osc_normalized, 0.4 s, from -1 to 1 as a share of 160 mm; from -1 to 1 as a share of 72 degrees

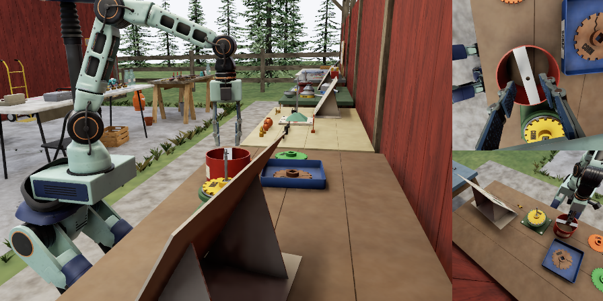R 469 104 149, 1 0 -100, 97 25 0, 49. Base. Camera 762 -947 417, -26 93 -27, 96 27 -2

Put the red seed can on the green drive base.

[0.001, -0.007, -0.166, -0.001, 0.001, 0.008, 0.29, 0.000, 0.000, 0.000]
